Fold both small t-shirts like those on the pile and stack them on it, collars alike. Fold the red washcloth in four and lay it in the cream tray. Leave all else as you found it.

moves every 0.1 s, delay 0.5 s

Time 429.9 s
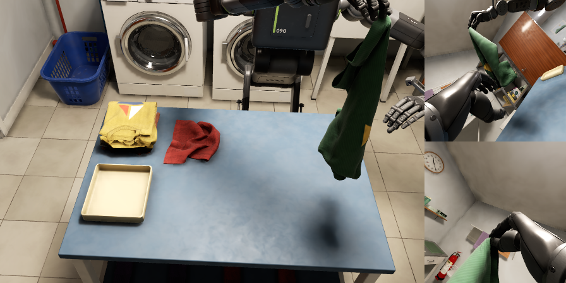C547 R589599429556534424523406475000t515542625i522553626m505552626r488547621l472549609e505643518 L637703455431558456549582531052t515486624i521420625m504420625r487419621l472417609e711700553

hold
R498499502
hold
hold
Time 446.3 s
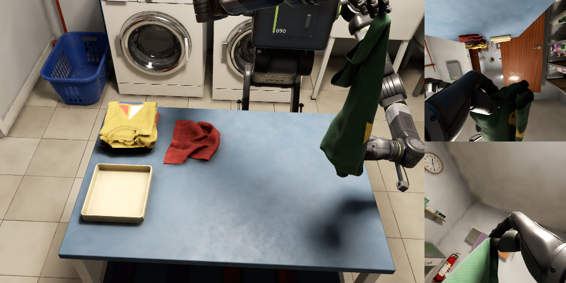C547 R588599428556534424523406475000t515542625i522553626m505552626r488547621l472549609e505642518 L601698428438432461578450463002t515462625i521445625m504446625r487448622l472448609e661719516

Lt503470487i498518493m501508495
Lt506455474i497527487m502512492
Lt508451469i498530484m502514492
hold
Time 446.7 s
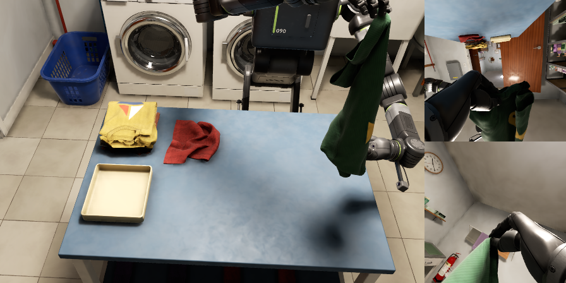C547 R588599428556534424523406475000t515542625i522553626m505552626r488547621l472549609e505642518 L601698428438432461578450463000t515461626i522447626m503450626r487452622l472452609e661719516

hold
hold
Lt507453470
hold
hold
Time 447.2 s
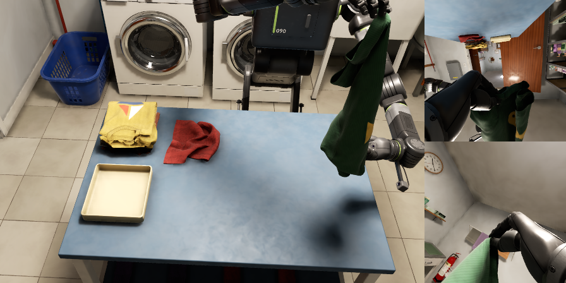C547 R588599428556534424523406475000t515542625i522553626m505552626r488547621l472549609e505642518 L601698428438432461578450463000t515459625i522447626m503452625r487452622l472452609e661719516

hold
hold
hold
hold
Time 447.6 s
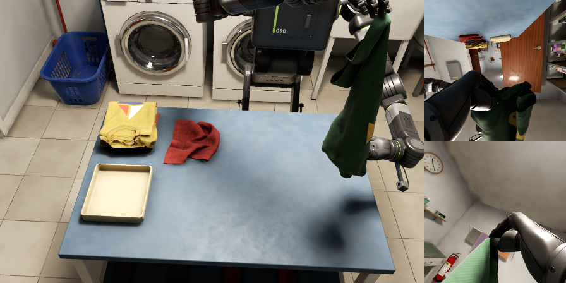C547 R588599428556534424523406475000t515542625i522553626m505552626r488547621l472549609e505642518 L601698428438432461578450463000t515458625i522447627m503452625r487452622l472452609e661719516

hold
hold
hold
hold
hold
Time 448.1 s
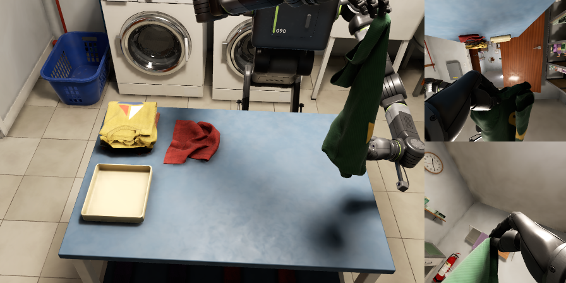C547 R588599428556534424523406475000t515542625i522553626m505552626r488547621l472549609e505642518 L601698428438432461578450463000t515458625i522447627m503452625r487452622l472452609e661719516

R497499502 L501498501498499499500
R495499502 L503498501496498498500
R493499502 L506497501493496497500
R492499502 L507497501490495497500
R490499503501500501500 L509496500487494496500
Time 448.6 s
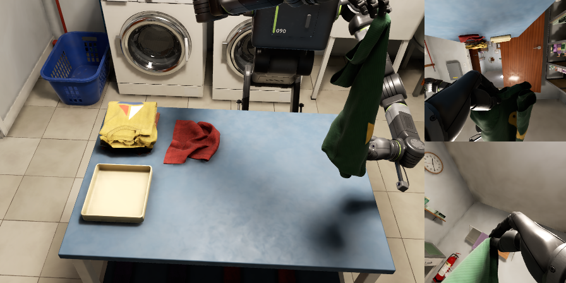C547 R588599428556534424523406475000t515542625i522553626m505552626r488547621l472549609e505642518 L601698428438432461578450463000t515458625i522447627m503452625r487452622l472452609e661719516

R488500503 L509496500486493495500
R486500503 L510494500485492494500
R486502502 L509494501484492494500
R487502502501499500500 L509493500484492494500
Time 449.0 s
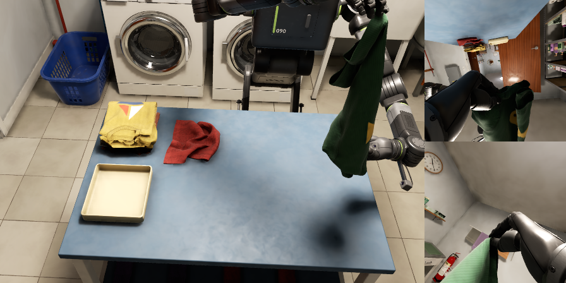C547 R586599428556534424523406475000t515542625i522553626m505552626r488547621l472549609e503642518 L603697428437430464578445471000t515458625i522447627m503452625r487452622l472452609e663719516

R487503502 L508493500484492494500
R487503503 L508492500484492494500
R487504503 L507492501484492494500
R486504503501500501500e490494508 L507491501484492494500
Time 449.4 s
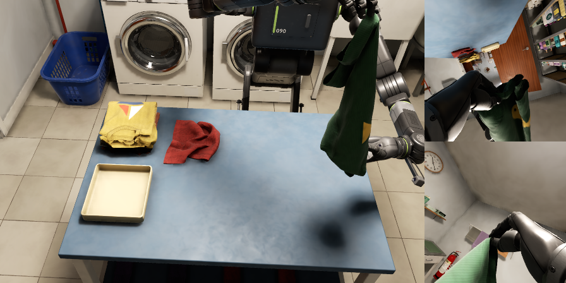C547 R582600429555535424524406474000t515542625i522553626m505552626r488547621l472549609e499641520 L607696427436429472576435490000t515458625i522447627m503452625r487452622l472452609e665719518

R487504503e490492509 L506491501484492495500
R487504503 L506491500484492495500
R488505503 L505490500484492494500
R486507502501500500500 L505490500485492494500
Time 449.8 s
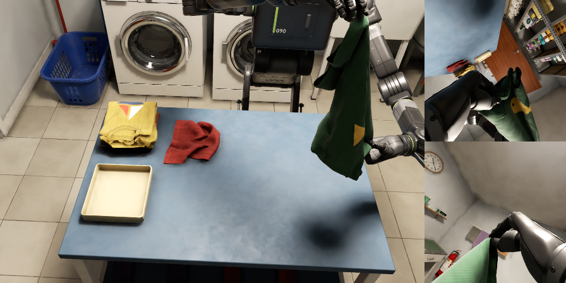C547 R577601429556536425524407473000t515542625i522553626m505552626r488547621l472549609e495641522 L610694427432429481570430513000t515458625i522447626m503452625r487452622l472452609e667720519

R487506502e491499506 L504490501485492494500
R487506503e491500505 L503490501484492495500
R488506503501499501500e491504504 L503489501484492494500
R488507503e491506502 L503488501484492494500
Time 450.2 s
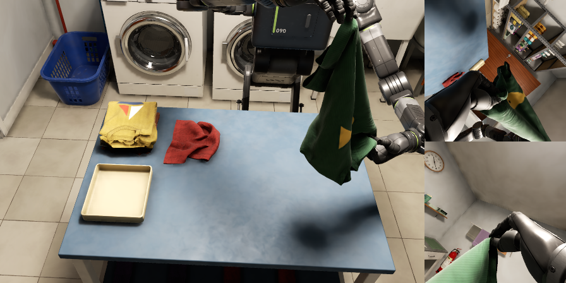C547 R572603430555537425525407473000t515542625i522553626m505552626r488547621l472549609e491639525 L613691427429431488562430535000t514457625i522447626m503452625r487452622l472452609e669721520

R487507503e491508501 L503488501484492494500
R489508503e491511500 L503488500484492495500
R488508503 L502487500484492495500
R488507503501499500500 L502487501484492494500e501499500
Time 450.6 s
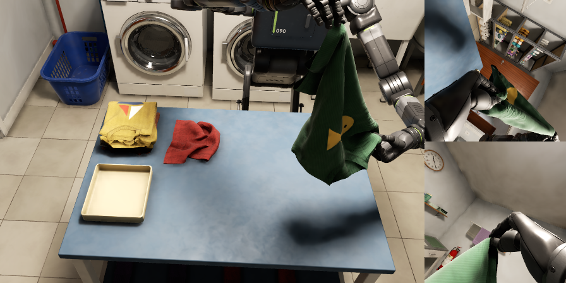C547 R567606430556538426526408472000t515542625i522553626m505552626r488547621l472549609e487640527 L614687427425434495552435556000t514457625i522447626m503452625r487452622l472452609e670722521

R487508503 L501488502484492494500e501500501
R488508503 L502487502484492494500
R489508504500500501500 L501487501484492495500
R488508503 L501487501485492495500
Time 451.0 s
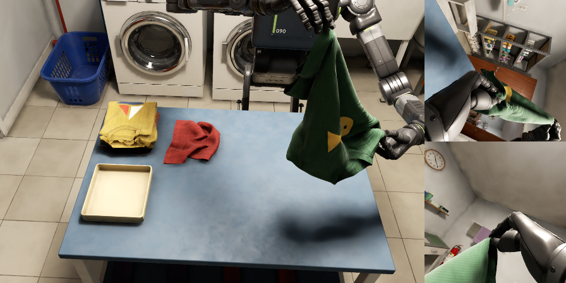C547 R562610430556539427526408471000t515542625i522553626m505552626r488547621l472549609e483643528 L615683427420441500539447575000t514457625i522447626m503451625r487452622l472452609e670722522

R488509503501500501500 L500487501485492495500
R488509502 L501486501484492494500
R488509503 L501486501484492494500
R488509503 L501486502484492494500
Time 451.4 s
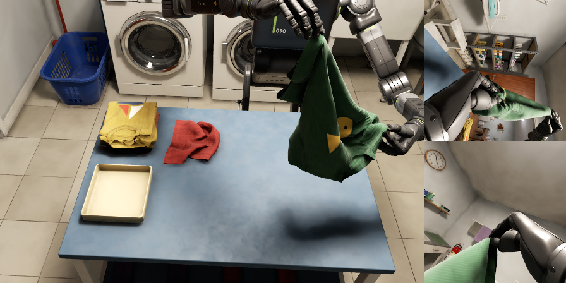C547 R557614431556540427527408471000t515542625i522553626m505552626r488547621l472549609e480647528 L616678427415447504527463589000t514457625i522447626m503451625r487452622l472452609e670722522

R488509503501499500500 L501486502484492494500
R489509503 L500486502484493494500
R489509503501499501500 L500485502485494493500
R488509503501500501500 L500485501486496491500
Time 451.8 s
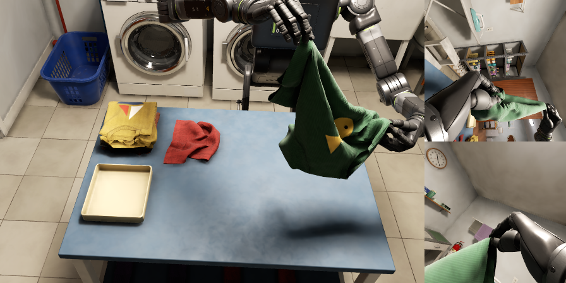C547 R553617431556541428528409470000t515542625i522553626m505552626r488547621l472549609e476652529 L616675427411454505516478596000t514456624i522447626m503451625r487452622l472452609e668723522

R488510503502499501500 L499483501486499489500
R488512503502499501500 L498482501487500487500
R488513502502499501500 L497482501487501487500
R489513503502499501500 L496482501487500487500
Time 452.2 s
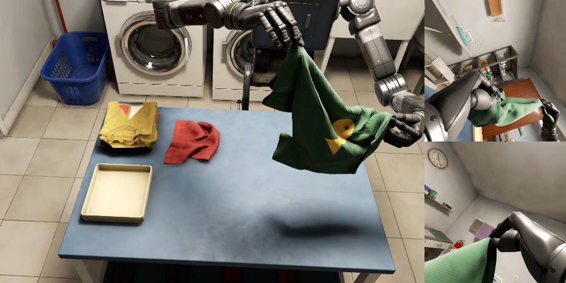C547 R548621432556542429529409469000t515542625i522553626m505552626r488547621l472549609e473657529 L616670428407463505506498600000t514456624i522447626m503451625r487452622l472452609e666723520

R489514503502499501500 L495481502487501487500
R489514504502499502500 L494480502487500486500
R488516503 L493479502487500486500
R489516504502499501500 L492479502487500487500
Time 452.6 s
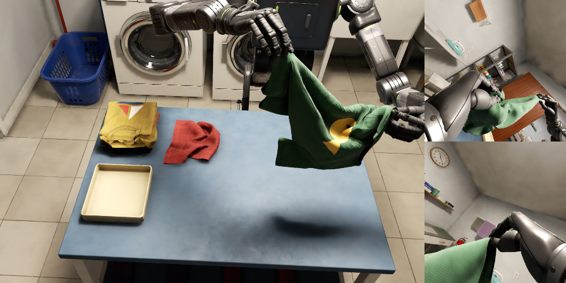C547 R543627432556545431530411467000t515542625i522553626m505552626r488547621l472549609e471662530 L615664428402482510507517598000t514455624i522447626m503451626r487452622l472452609e666717516

R488518503502500501500 L491478502487501487500
R489518504502499501500e493510506 L490478502487501487500
R489519503502499501500 L489478503487500487500
R489520503502499502500 L489477503487500487500
